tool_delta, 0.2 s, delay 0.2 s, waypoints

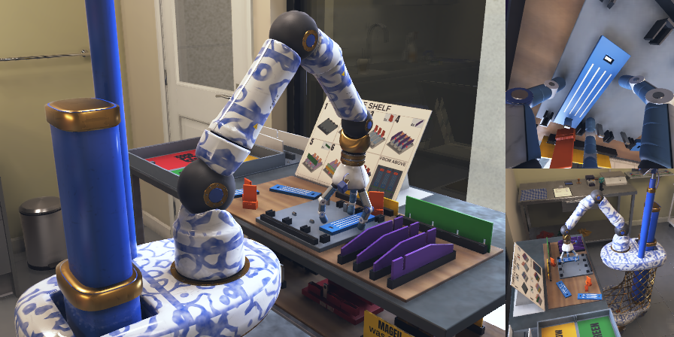R 227 515 1259, -6 100 5, -60 -8 79, 91, tips 0 -49 145, 48 29 147, -47 29 147. Base. Camera 553, -1 29 96, 100 2 0

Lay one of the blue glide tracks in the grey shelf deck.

R498511475499500500492t500501501i494495500m506495500 B500499500
